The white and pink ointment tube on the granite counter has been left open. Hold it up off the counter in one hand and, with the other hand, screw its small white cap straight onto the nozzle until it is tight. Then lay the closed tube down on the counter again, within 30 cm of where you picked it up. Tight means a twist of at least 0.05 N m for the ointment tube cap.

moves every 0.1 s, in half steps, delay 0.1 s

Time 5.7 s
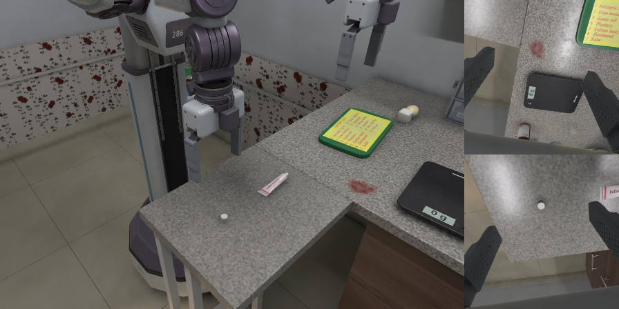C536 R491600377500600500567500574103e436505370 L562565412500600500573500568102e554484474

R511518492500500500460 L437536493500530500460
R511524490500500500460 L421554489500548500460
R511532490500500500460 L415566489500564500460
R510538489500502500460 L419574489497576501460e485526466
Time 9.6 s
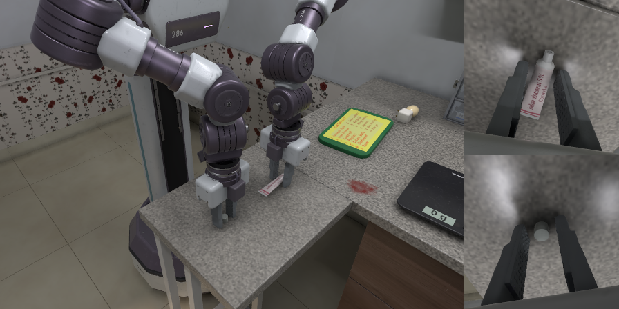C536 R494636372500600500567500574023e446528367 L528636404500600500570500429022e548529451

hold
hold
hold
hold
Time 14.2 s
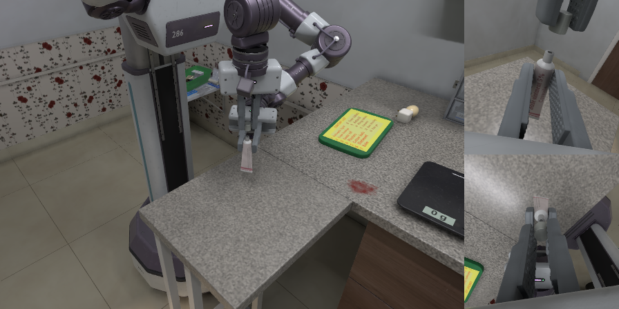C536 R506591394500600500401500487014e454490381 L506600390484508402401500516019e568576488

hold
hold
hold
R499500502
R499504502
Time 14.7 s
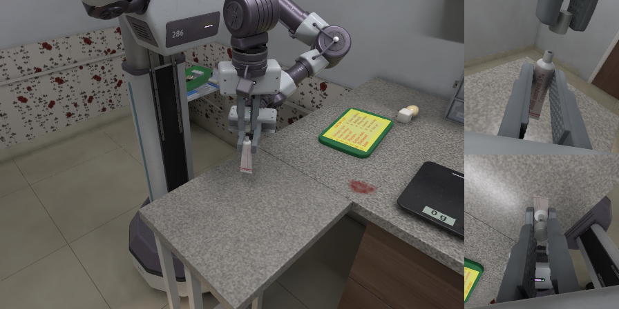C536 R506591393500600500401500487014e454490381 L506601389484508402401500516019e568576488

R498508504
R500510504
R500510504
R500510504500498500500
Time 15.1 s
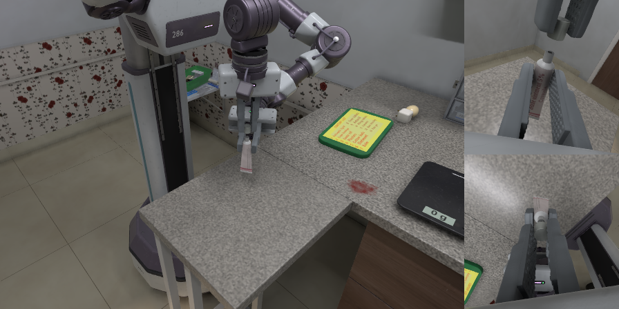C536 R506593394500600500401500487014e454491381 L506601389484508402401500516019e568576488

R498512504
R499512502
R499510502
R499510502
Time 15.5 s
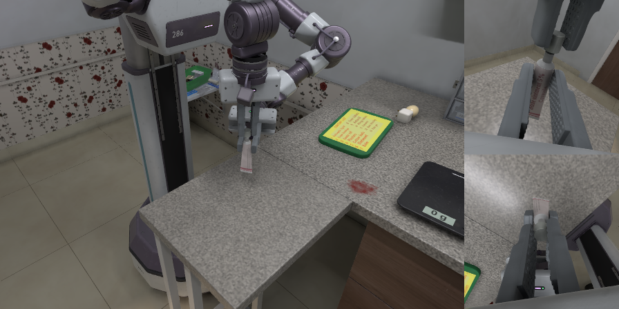C536 R506595394499600500401499486014e455493380 L506601389484508402401500516019e568576488

R499510502
R499508502
hold
hold
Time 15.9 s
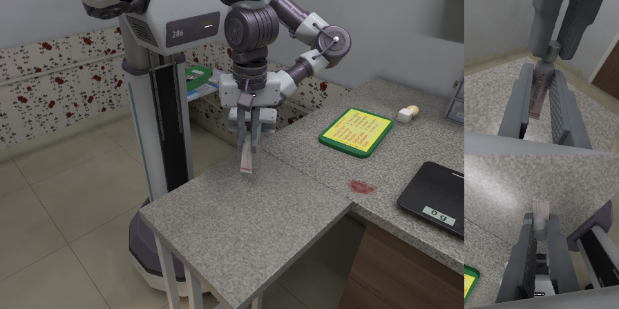C536 R506598394499600500401500486014e456494380 L506601389484508402401500516019e568576488

R497500501498532499500
R499500502498566499500e503504499
R499500502500592500500
R499500502500606500500
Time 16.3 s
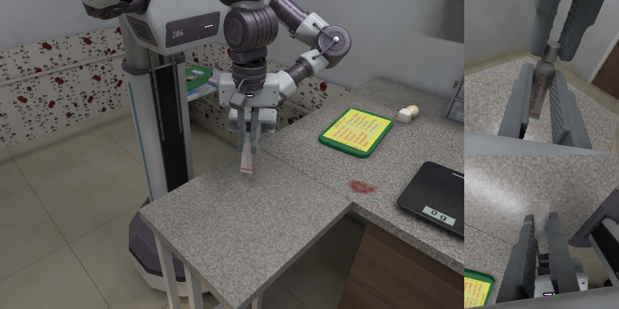C536 R506598394500600500401500517014e456495379 L506601389484508402401500516019e568576488

R499500502500614500500
R499500502498616499500
R499500502498616499500e501514494
R499500502500618500500
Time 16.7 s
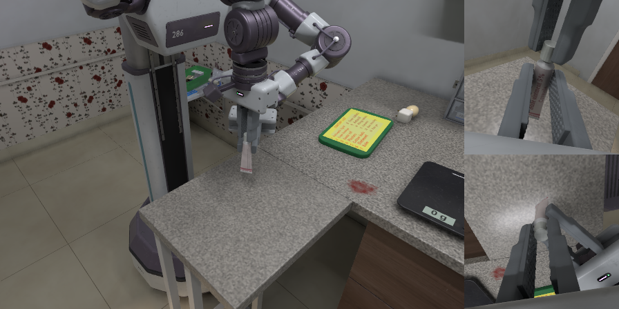C536 R506598394500600500436500577014e455498378 L506601389484508402401500516019e568576488

R499500502500616500500
R499500502500614500500
R499500502498614499500e501514494
R499500502498616499500
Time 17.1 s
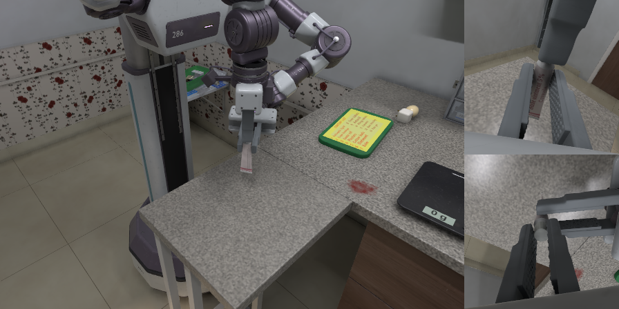C536 R506598394500600500515500599014e455501376 L506601389484508402401500516019e568576488

R499500502500618500500
R499500502500616500500e501516494
R499500502500616500500e503506499
R499500502498616499500e503492504
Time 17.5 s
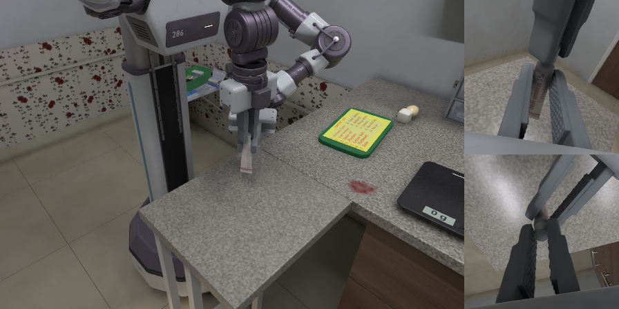C536 R506598394500600500583500555014e454504375 L506601389484508402401500516019e568576488

R498500504500616500500
R498500504500616500500e503504499
R499500502500616500500
R499500502500616500500e505494504
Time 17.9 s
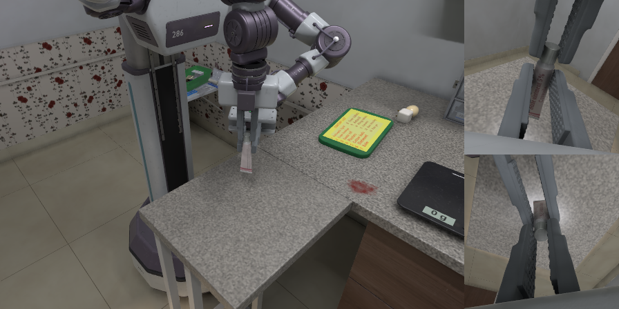C536 R506598394500600500597500475014e454503375 L506601390484508402401500516019e568576488

R499500502500610500500
R499498502500598500500
R499500502500586500500e502510496
R499500502500572500500
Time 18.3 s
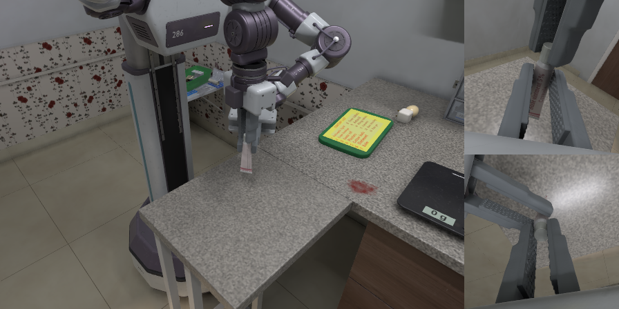C536 R506598394500600500551500414014e454503375 L506601389484508402401500516019e568576488

R499500502498558499500
R499500502498544499500
R499500502500532500500e504498502
R499500502500524500500
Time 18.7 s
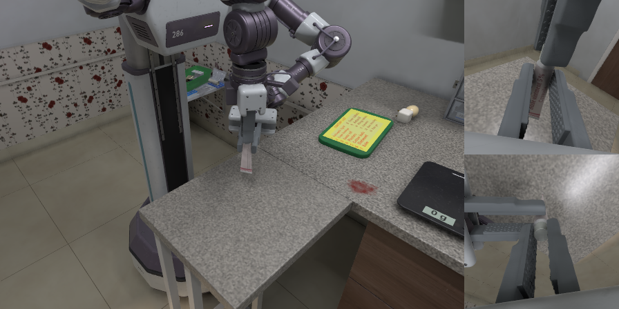C536 R506598394500600499510499401014e454504375 L506601389484508402401500516019e568576488

hold
R499498502500504500500
hold
hold
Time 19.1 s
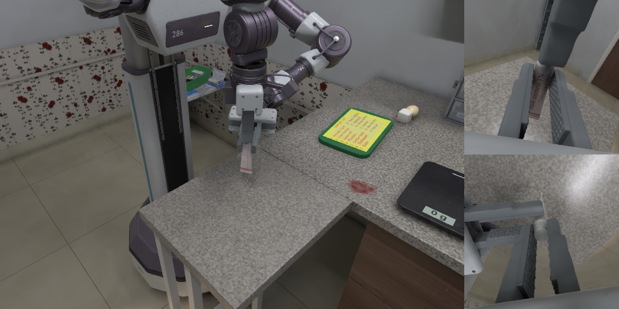C536 R506598394500600500500500400014e454504375 L506601389484508402401500516019e568576488

R499500502500500500513
hold
hold
hold
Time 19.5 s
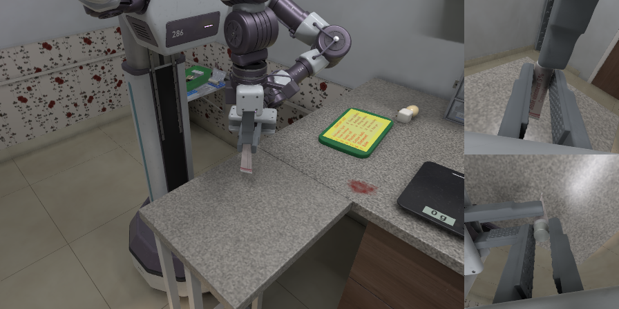C536 R506598394500600500500500400021e454504375 L506601389484508402401500516019e568576488

R496494503
R495476502
R488456497e483466508
R473444487e464446512
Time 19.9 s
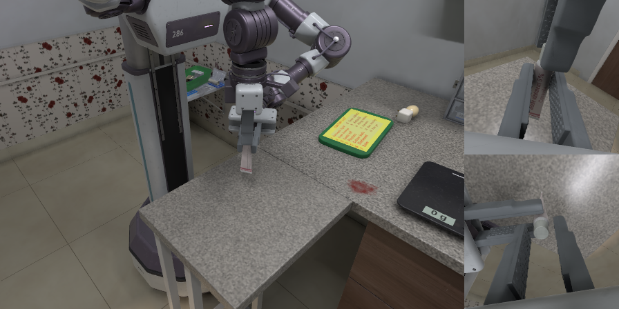C536 R506595394500600500500500400027e452500375 L506601389484508402401500516019e568576488

R455442479e446448508 L500500504
R438454471e433468497 L514504509507500499500
R428468464e425486489 L530512516517500497500
R427484463e424498489 L536522521531500495500
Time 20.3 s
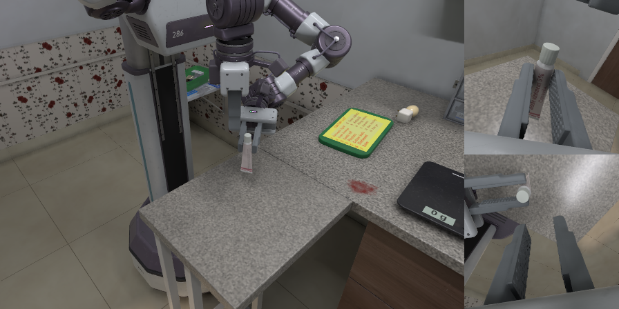C536 R498586389500600500500500400027e442493376 L507601390484509402401500516019e569575488

R427492463 L537530524543502494500e549404510
R427498463 L533534524554502492500e542374491
R430500465 L528536524560502490500e521346459
R438502471 L526538525563500488500e494328429
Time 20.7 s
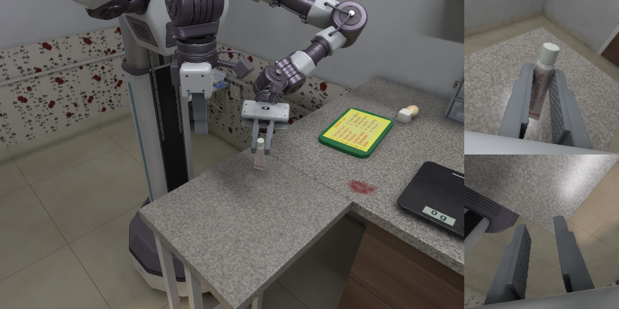C536 R481584380500600500500500400027e422494373 L515608395484541410401499516019e579550487

R451504477 L526542525564500486500e462336411
R469502486 L526542525566498487500
R486500496 L525544527570498487500
L521544530572498487500
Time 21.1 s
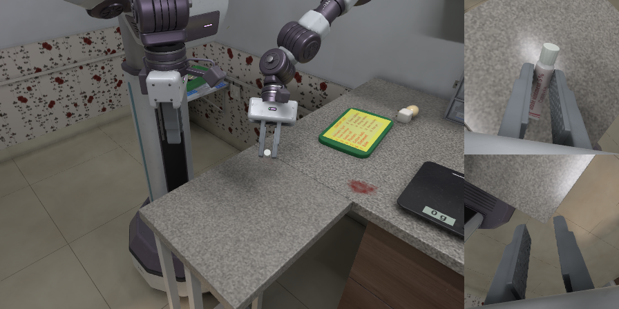C536 R472585375500600500500500400027e415496373 L519616399488573432401499517019e573527475

L517542530570498487500
L511542529568498488500
L506542525561500489500
L501542521548500492500
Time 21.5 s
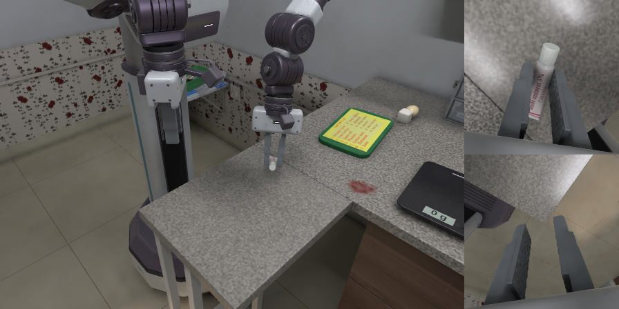C536 R472585375500600500500500400027e415496373 L523625404496597474401500515019e557517459

L499540515531500495500
L500536509514500498500e476538480
L501528507e494538493
L498518504500500500500e499528497
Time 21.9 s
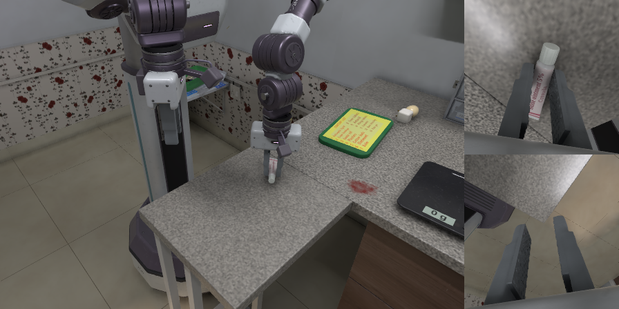C536 R472585375500600500500500400027e415496373 L524633407500600499401500515019e547523450

L499506502e497514496
hold
hold
hold
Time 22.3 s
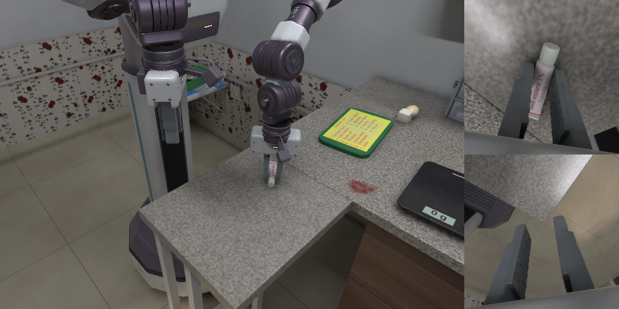C536 R472584375500600500500500400027e415495373 L523636407500600500401500515019e547526450

hold
hold
R503496504 L503498504
hold
hold
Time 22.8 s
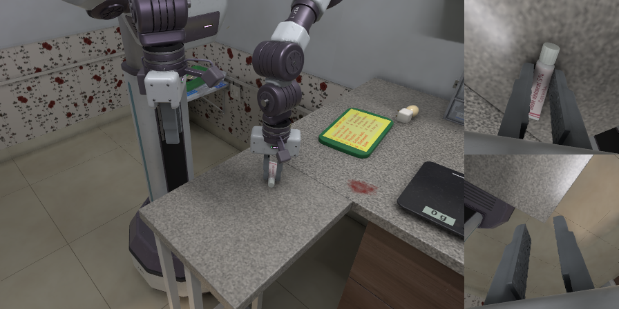C536 R472584375500600500500500400027e415496373 L524636407500600499401500515019e547526450

hold
L499498502500500500511
hold
hold
hold
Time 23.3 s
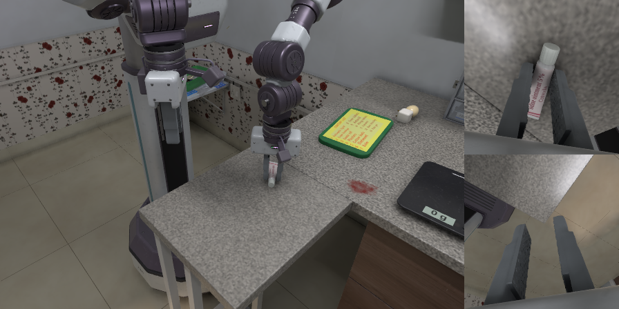C536 R472584375500600500500500400027e415495373 L524636407500600500401500515024e547526450

L500492504
L500472504
L499450506
L498430510
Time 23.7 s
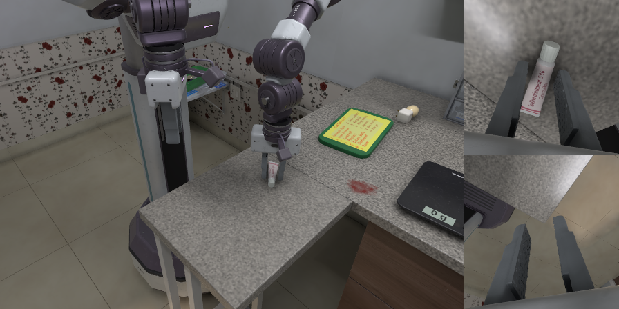C536 R472584375500600500500500400027e415495373 L524634407500600500401500515030e547525451

L498418519
L496416527
R500498504 L493426534
L493444534
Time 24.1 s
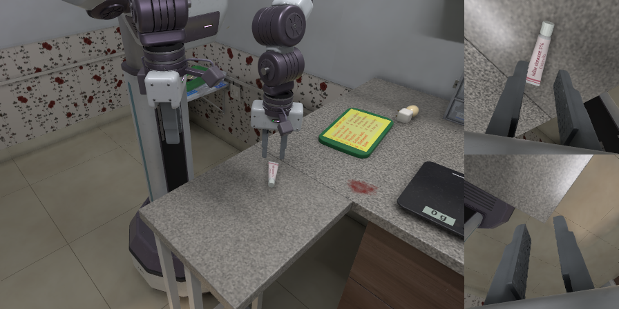C536 R472584375500600500500500400027e415496373 L523616411500600499401500515030e551510456

L495462531
L498480519
hold
hold
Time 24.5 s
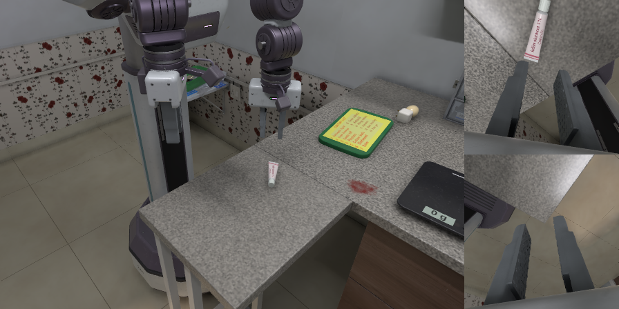C536 R472584376500600500500500400027e415496373 L522610415500600499401500515030e553506459

hold
hold
hold
hold
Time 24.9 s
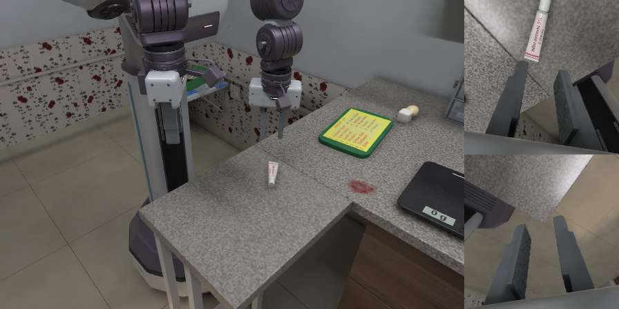C536 R472584375500600500500500400027e415496373 L522610415500600500401500515030e552506459

hold
hold
hold
hold
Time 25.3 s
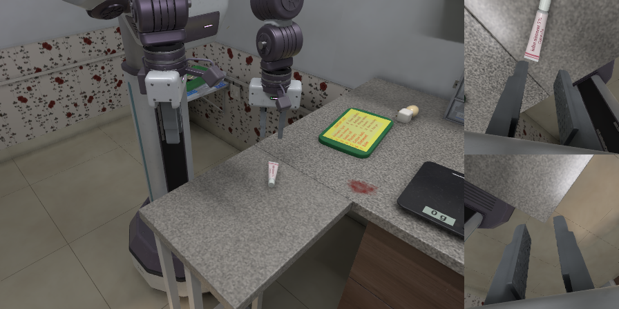C536 R472584376500600500500500400027e415496373 L522610415500600500401500515030e552506459

hold
hold
hold
hold
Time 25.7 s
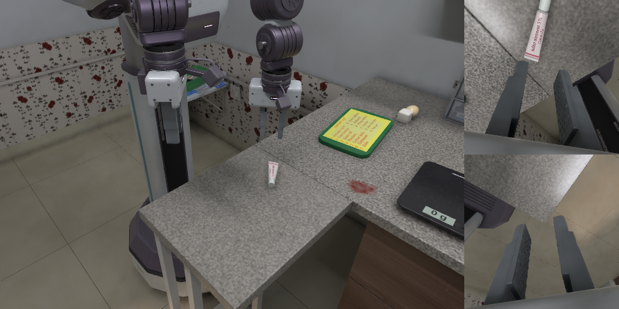C536 R472584376500600500500500400027e415496373 L522610415500600500401500515030e552506459

done
